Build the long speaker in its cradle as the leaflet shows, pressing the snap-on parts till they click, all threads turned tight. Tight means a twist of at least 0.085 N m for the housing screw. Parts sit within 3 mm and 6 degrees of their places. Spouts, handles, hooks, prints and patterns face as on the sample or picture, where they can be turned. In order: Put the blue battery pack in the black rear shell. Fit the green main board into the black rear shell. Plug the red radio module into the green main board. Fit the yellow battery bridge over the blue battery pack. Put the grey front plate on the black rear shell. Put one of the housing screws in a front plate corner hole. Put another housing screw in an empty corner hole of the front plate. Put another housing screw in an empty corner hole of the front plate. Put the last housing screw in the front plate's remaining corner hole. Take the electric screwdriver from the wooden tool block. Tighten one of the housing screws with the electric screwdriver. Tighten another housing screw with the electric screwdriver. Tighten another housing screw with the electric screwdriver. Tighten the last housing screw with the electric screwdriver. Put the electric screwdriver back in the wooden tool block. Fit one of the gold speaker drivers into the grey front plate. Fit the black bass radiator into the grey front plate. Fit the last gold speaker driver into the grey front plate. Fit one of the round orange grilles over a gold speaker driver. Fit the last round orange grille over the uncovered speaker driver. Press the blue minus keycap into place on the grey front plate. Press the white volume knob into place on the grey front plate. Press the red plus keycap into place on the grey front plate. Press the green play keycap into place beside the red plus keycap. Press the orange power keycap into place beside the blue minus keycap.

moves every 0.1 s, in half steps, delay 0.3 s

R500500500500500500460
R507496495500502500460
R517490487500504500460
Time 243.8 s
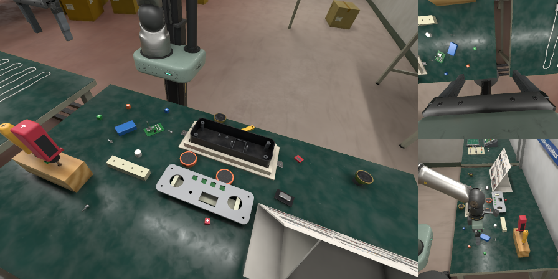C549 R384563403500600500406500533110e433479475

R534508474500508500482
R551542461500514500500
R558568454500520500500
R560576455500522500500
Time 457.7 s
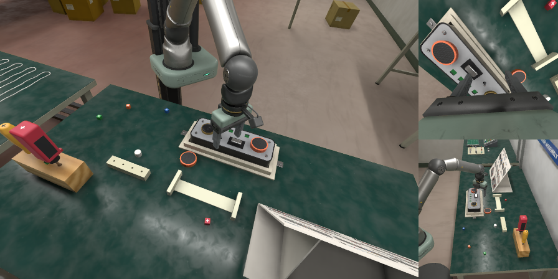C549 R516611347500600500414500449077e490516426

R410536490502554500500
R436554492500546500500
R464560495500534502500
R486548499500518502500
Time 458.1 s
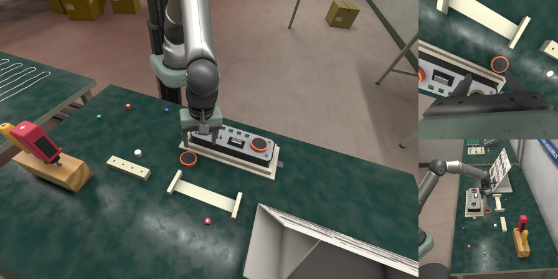C549 R493617344500600500400500496077e485516424

R496526499
R500510500
hold
hold
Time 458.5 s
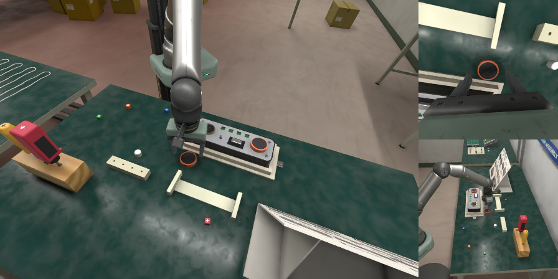C549 R490626344500600500400500508077e485519420

hold
hold
R500514500
R502528500
R502532500
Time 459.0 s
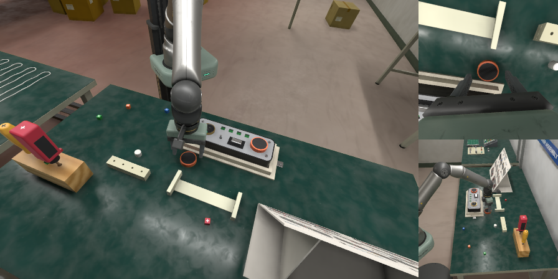C549 R490626344500600500400500507077e485520420

R500526500
R498520500
R500514500
R500508500
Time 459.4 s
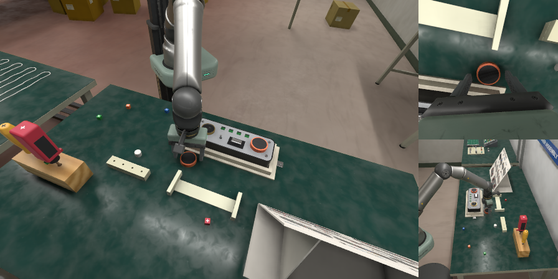C549 R491632344500600500400500507077e485522418

hold
hold
hold
R500500500500502500460
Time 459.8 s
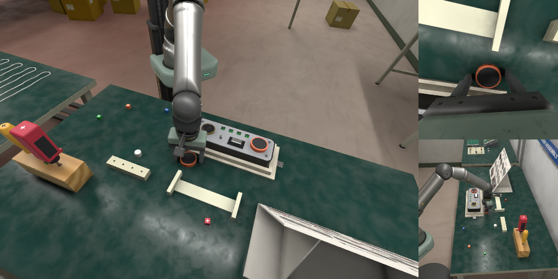C549 R491634344500600500400500507077e485523417

R500500500500502500460
R500500500500500500460
R500500500500498500490
R500488500500500500490
R500468500500500500490
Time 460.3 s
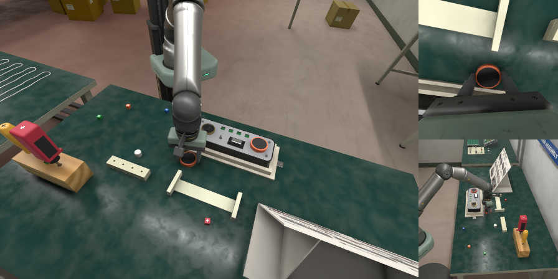C549 R491634344500600500400500508057e486523417

R504442503
R508418510
R517414526500502500500
R531426547
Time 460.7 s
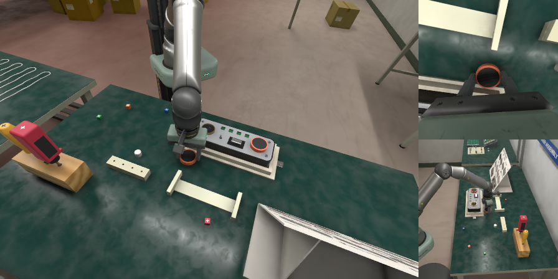C549 R491627344500600500400500508057e485520420

R544450564
R554476576
R552498576502502500500
R543512563
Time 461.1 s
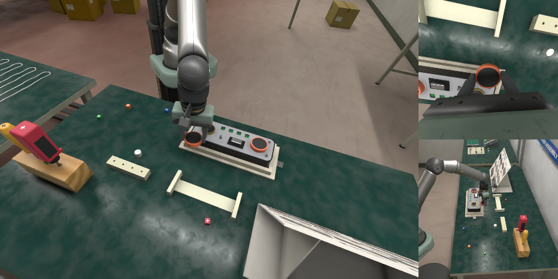C549 R497611353500600499400500509057e486509432

R528518542
R515520519
R504516503
hold
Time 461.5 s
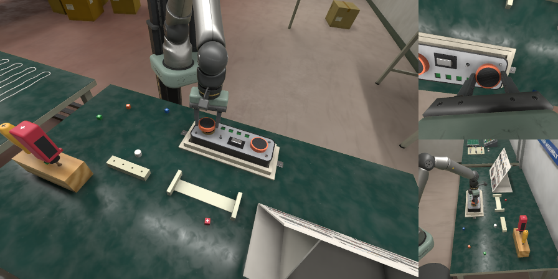C549 R506613367500600500400500509057e489504440

hold
R500500500
hold
hold
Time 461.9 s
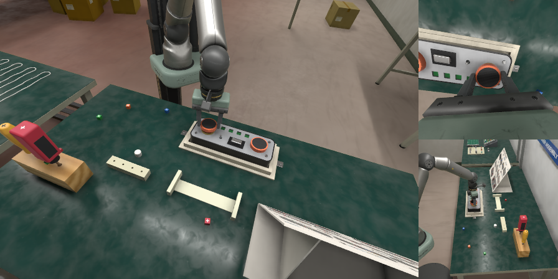C549 R507615367500600500400500509057e489505440

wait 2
R500504500
R498506500
R498508500
R500508500
R500510500
R500510500
R500510500
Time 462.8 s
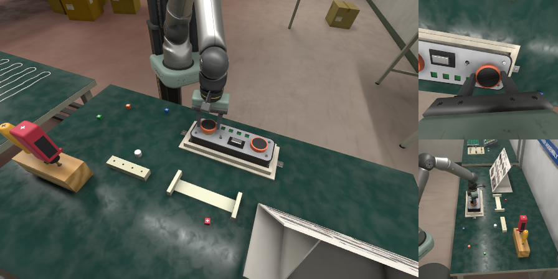C549 R506616367500600500400500509057e490505439

R500510500
R500510500
R500510500
R500516500
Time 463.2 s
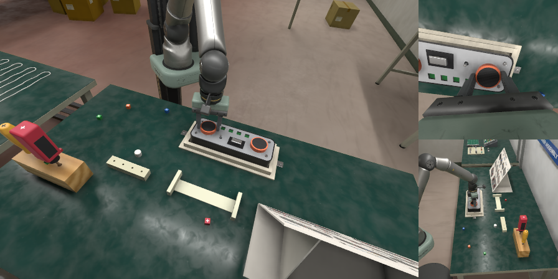C549 R507618367500600500400500509057e490506438

R500520500
R500524500
R500526500
R500526500
hold
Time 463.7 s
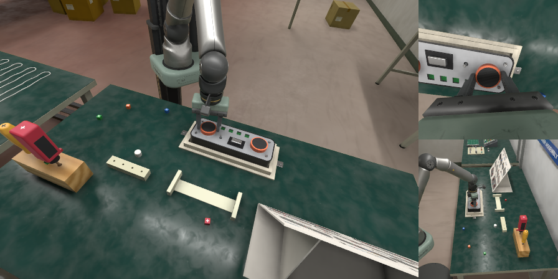C549 R507619367500600500400500509057e490506438

R500516500
R500508500
R500502500
R500500500
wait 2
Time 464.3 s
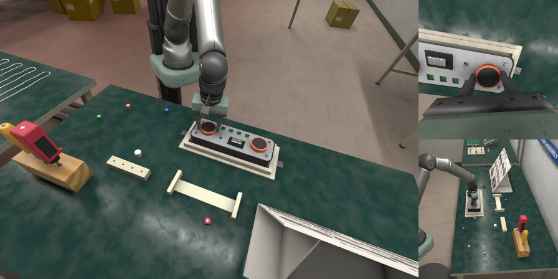C549 R507619367500600500400500509057e490506438

R500498500502500500510
hold
R500500500
R500502500500500500500
R500488500
R498466502
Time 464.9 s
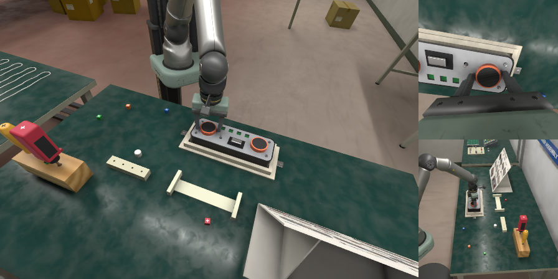C549 R507619367500600501400500509067e490506438

R480456517500506500500
R453462540500512500500
R433474558500514500500
R424490565500516500500
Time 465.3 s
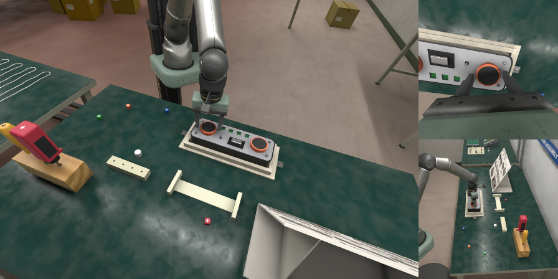C549 R506614368500600500400500510067e488503441

R424502566500520500500
R423506568500520500500
R421506568500520500500
R421508568502520500500
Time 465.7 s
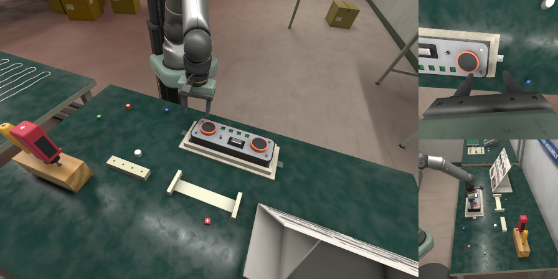C549 R491610380500600500402500521067e480495453

R424516565502520500500
R429532561500518502500
R443548550500516502500
R465558532500512500500
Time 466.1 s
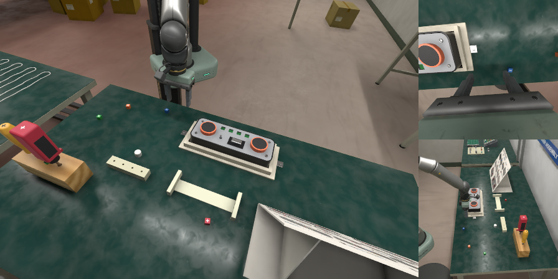C549 R474612395500600500407500536067e473491462

R483554515502508500500
R493534505
R500516500
hold
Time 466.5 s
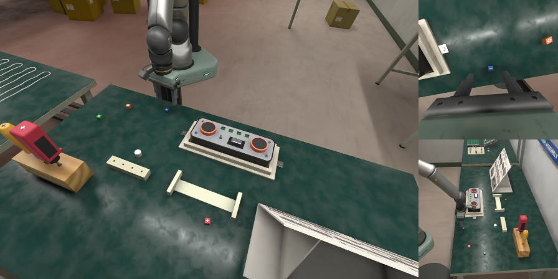C549 R463622404500600500411500546067e472492458

hold
hold
hold
hold
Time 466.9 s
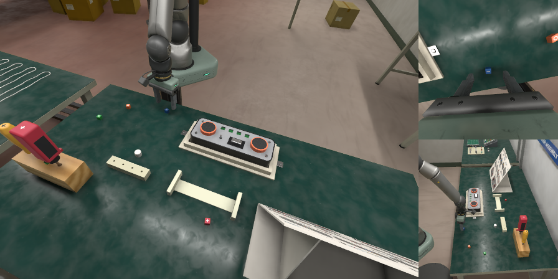C549 R463626404500600500412500547067e472493456

R498514498498506500466
R496526497498512500500
R498530500500510500500
R500526500
R500520500
R500514500
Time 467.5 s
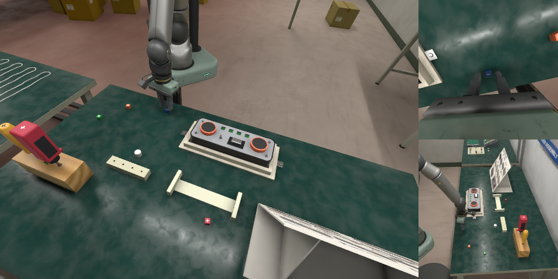C549 R463630404500600500415500552033e473495452

hold
R500502500
hold
hold
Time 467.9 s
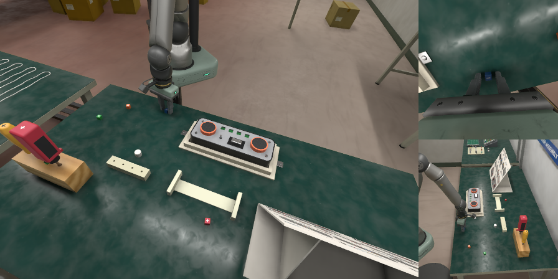C549 R463633404500600500415500552033e473496449

R498500500500500500467
hold
R500500500
hold
R502488500
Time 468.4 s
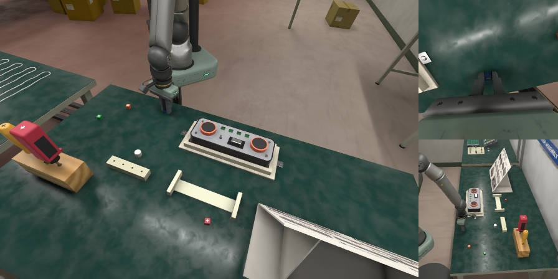C549 R462633404500600500415500552014e473496449

R502466500
R511444494500498500500
R530428483500496500500
R553432470500494500500
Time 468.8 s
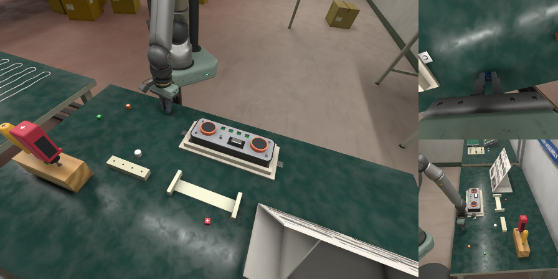C549 R463630404500600500415500552014e473495452

R573450459500494500500
R585472452502494500500
R589486450500492500500
R592492449500492500500
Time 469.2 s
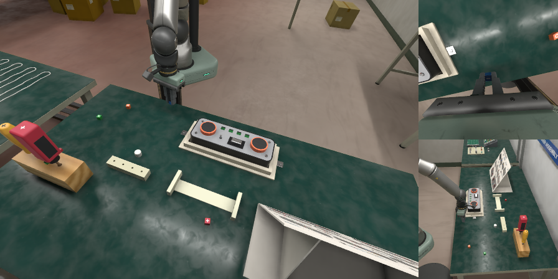C549 R476615397500600500413500548014e475492461

R592494449500492498500
R592494449500492498500
R592492449498494500500
R592492449498494500500
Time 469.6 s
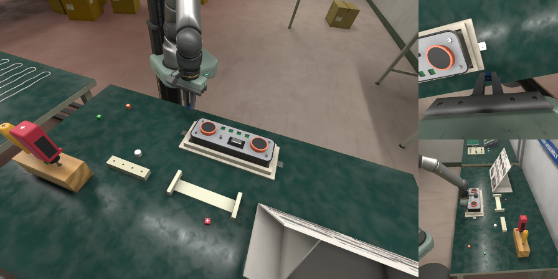C549 R496613386500600501410500543014e483495454

R590492448500492500500
R590494448500492500500
R592496449498494500500
R585504454498494498500
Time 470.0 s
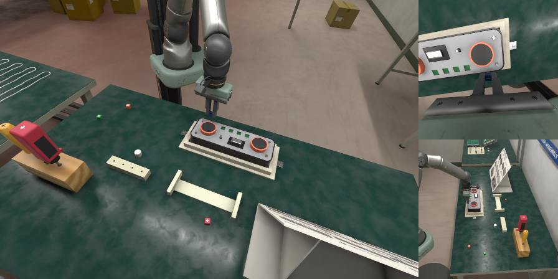C549 R514612376499600500408499539014e492501447

R569516463
R544524474500498500500
R519524487
R505516497
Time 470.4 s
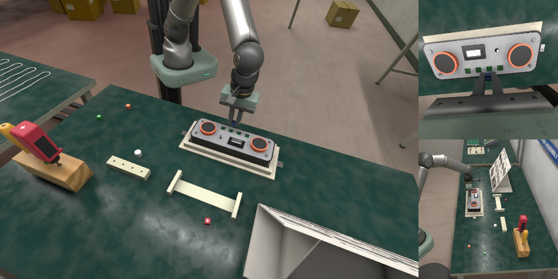C549 R533614366500600500406500535014e501510439

hold
hold
R498500502
hold
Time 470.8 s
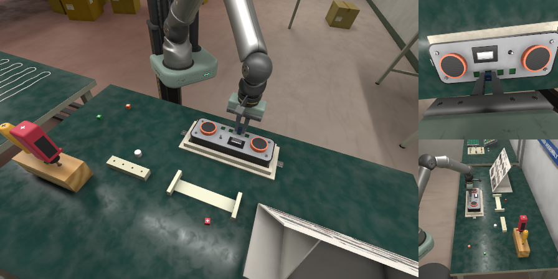C549 R534616365500600500406500535014e504513437

hold
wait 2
R500504500
R498506500
R498508500
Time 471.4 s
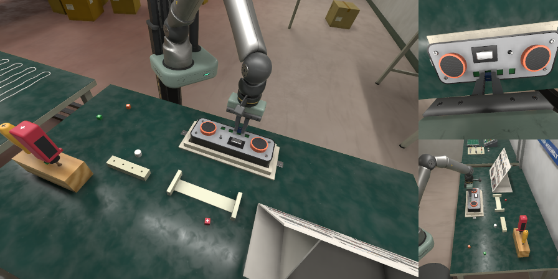C549 R534616365500600500406500535014e503512437

R500508500
R500510500
R500510500
R500512500
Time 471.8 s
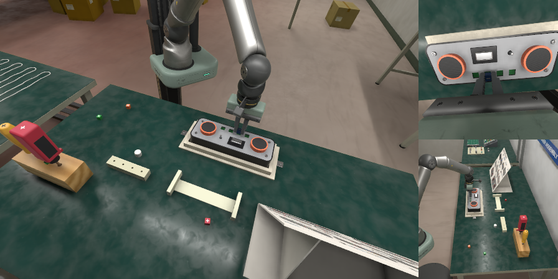C549 R534618365500600500406500535014e504513436

R500516500
R500514500
R498516502
R498518502
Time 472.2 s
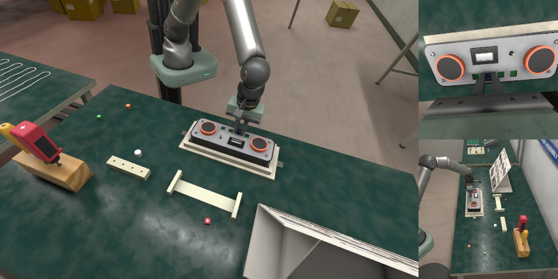C549 R534620365500600500406500535014e504513436

hold
R500512502
R500504502
R498500502
hold
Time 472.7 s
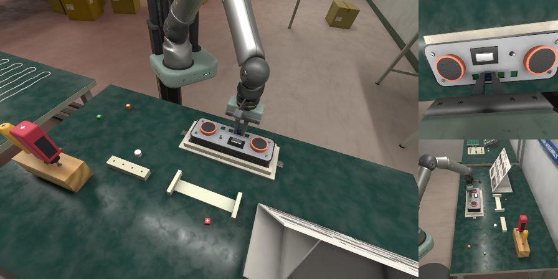C549 R534620365500600500406500535014e504513436

R500498500
R500498500500500500500
hold
hold
R500498500500500500526
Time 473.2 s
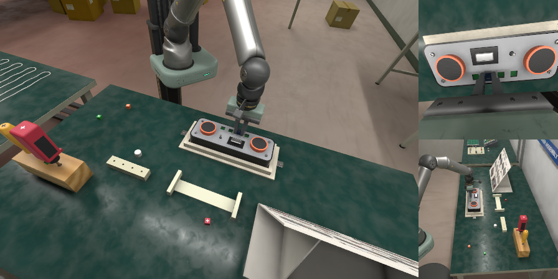C549 R534620365500600500406500535014e504513436

hold
hold
hold
R498488500
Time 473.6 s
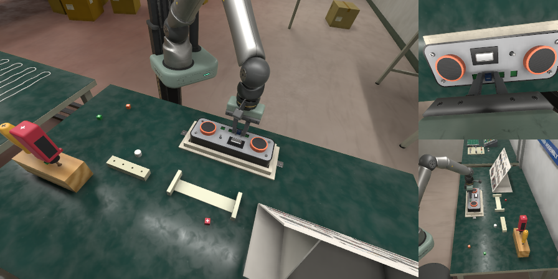C549 R534619365500600500406500535040e504513436

R494466499
R471454494500502500500
R431462486500504500500
R402478481500506500500
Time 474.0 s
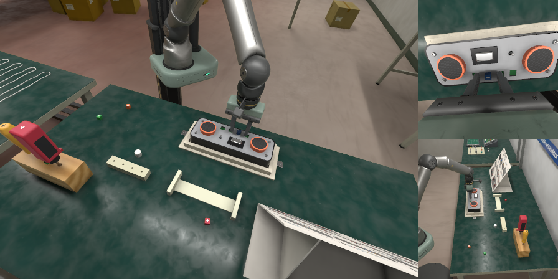C549 R533616365500600500406500535040e503512437

R392492479500508500500
R392500479500510500500
R392504479500510500500
R392504479500508500500
